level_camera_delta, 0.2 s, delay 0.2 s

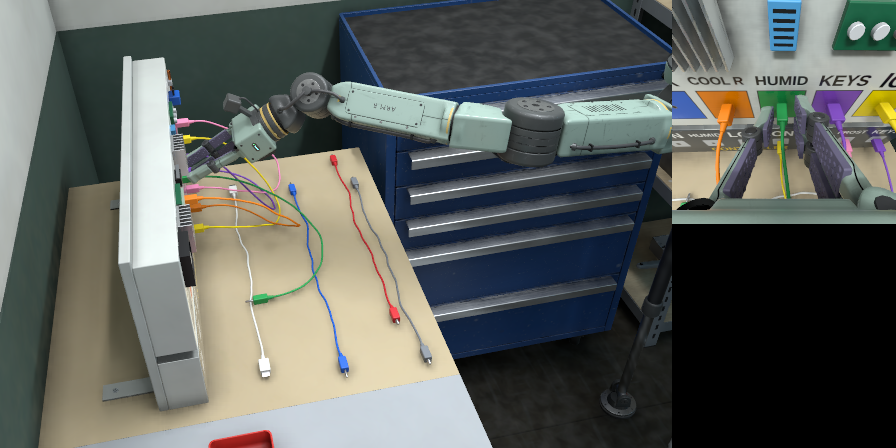R -265 733 1090, -86 49 -14, -17 -3 98, 23. Base. Camera 914, -2 62 78, 100 3 0

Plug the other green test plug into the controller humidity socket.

R543480500503498501500 B500500500
